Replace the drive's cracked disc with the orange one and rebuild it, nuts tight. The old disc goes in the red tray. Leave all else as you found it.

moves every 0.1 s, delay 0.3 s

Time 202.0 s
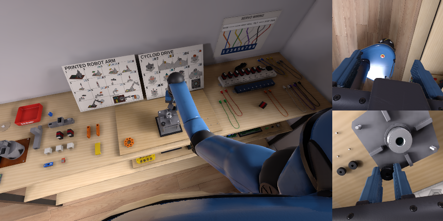C557 R512695382500600500400500497023e535638306 L363689216500600500482500598094e439652231 E485557

R500499501500441500500
R499499501501441500500
R499499501501442500500
R499499501500442500500
R499499501500441500500
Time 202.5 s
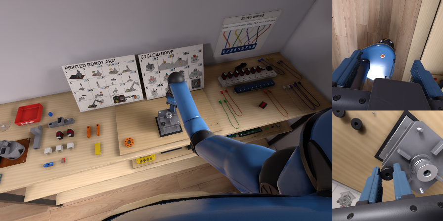C557 R512695382500600499460499409023e535638306 L363689216500600500482500598094e439652231 E485557

R499499500500441500500
R499499500500441500500
R500499500500441500500
R500499500500441500500
R500499500500446500510
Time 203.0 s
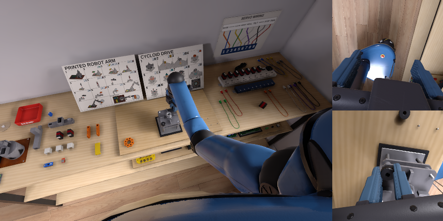C557 R512695383500600500565500424023e535638306 L363689216500600500482500598094e439652231 E485557

R500499500500466500507
hold
hold
hold
hold
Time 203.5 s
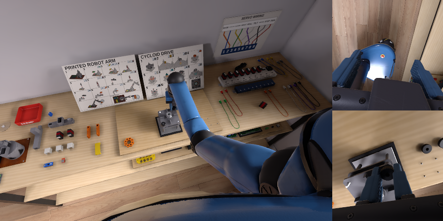C557 R512695383500600500600500510024e535638306 L363689216500600500482500598094e439652231 E485557

hold
hold
R500500500500525500500
R500500500500549500500
R500500500500557500500
R500500500500559500500
